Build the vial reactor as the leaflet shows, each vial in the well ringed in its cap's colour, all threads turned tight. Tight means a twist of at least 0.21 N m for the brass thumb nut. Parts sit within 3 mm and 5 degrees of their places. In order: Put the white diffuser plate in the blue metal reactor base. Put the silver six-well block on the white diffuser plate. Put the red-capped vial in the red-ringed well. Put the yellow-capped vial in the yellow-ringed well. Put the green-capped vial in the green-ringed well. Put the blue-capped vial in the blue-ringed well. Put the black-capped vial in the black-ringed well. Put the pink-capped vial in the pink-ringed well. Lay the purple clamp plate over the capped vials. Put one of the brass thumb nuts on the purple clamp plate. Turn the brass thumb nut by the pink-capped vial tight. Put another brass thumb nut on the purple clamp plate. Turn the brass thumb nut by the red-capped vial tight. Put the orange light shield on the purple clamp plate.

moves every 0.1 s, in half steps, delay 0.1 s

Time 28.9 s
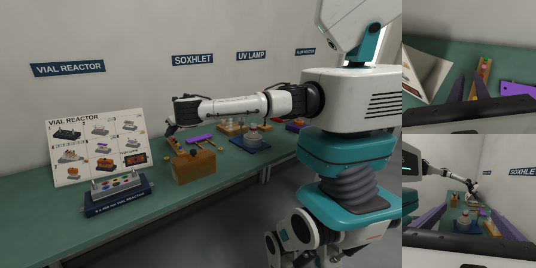C524 R626561507404507472472497596128e721586465 L450604491451575544567500574027e488540387

L511522526502512499500
hold
L501502502
hold
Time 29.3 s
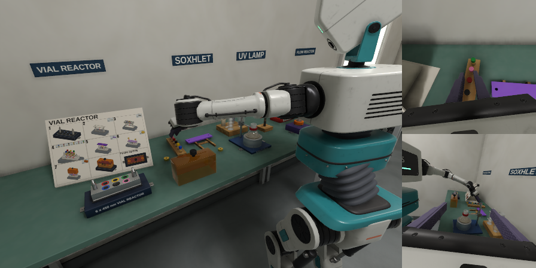C524 R626561507404507472472498596128e721586465 L453608498456574550574500567027e488542391

hold
hold
hold
L499500498
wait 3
L498512501
L498524501
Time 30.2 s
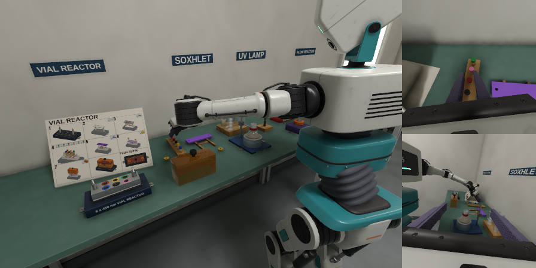C524 R626561507404507472472498596128e721586465 L453608498456574550574499567027e488542391

L498530501
L497528499498500501496
L500518500
L503510501500500500496
